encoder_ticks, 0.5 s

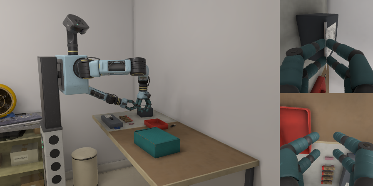R joints 94 32 -110 94 92 -72 -119, 486 -122 149, 0 0 -100, -100 0 0, 23, tips 19 -19 131, 19 20 131, -19 20 131, -19 -20 131. L joints 26 51 -60 93 -36 -24 -83, 603 236 86, 92 -20 -35, 34 -7 94, 0, tips 18 6 131, 19 -7 130, -19 -6 130, -19 6 131. Torso joints 768. Base. Camera -275 -1480 541, 47 87 -17, 88 -48 -1
3121,2416,794,3119,3097,1230,696,23,19,-19,131,19,20,131,-19,20,131,-19,-20,131,2344,2631,1365,3103,1636,1771,1103,0,18,6,131,19,-7,130,-19,-6,130,-19,6,131,768,0,0,2048

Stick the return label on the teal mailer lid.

3121,2415,794,3119,3097,1230,696,23,19,-20,131,19,20,131,-19,20,131,-19,-20,131,2345,2774,1354,3300,1738,1697,1064,0,18,0,128,19,1,126,-19,3,126,-19,-2,126,768,0,0,2048
